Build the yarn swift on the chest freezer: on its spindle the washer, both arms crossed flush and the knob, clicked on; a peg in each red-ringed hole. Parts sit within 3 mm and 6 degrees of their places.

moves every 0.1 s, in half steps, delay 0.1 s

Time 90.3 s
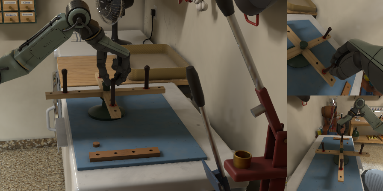C521 R477625611500600500587500549013t520539649i531572649m508571650r486552568e381614591

R500506500
hold
Rt500500499i500501500m500501500
Rt500498500i500503500m500503500
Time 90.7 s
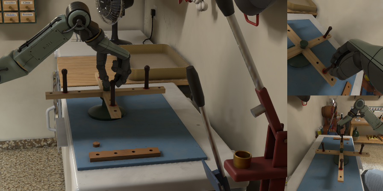C521 R477626611500600500587500549016t520538649i531573650m508573650r486552568e381615591

Rt500494500i500507500m500508500r500499503
Rr500499506
Ri500503500m500504500r500499506
Rt500499500r500499506
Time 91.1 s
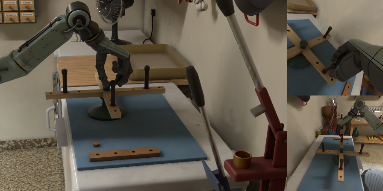C521 R477626611500600500587500549028t519532649i531580650m508580650r486550573e381615591

R500498500t500499500i500501500m500501500r500499505
R500484500t500495500i500505500m500505500r500498505
R499466498t500492500i500508501m500508500r500499503
R493442499t500490500i500510501m500510500
